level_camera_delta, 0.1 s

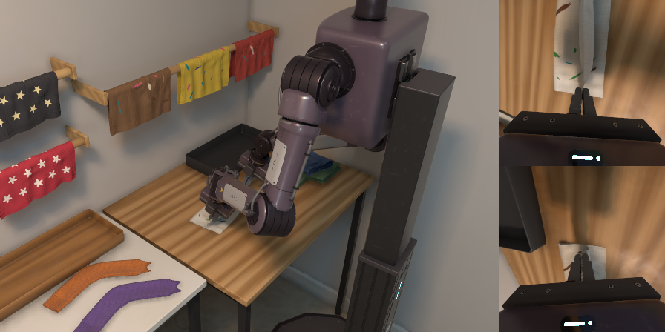R 13 978 1381, -31 94 11, 80 32 -51, 2. L -90 975 1191, -18 93 31, 80 32 -51, 3. Base. Camera 1822, 1 54 84, 100 -3 0

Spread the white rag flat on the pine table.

R491488506498499498498 L489486507498499498503 B500500500
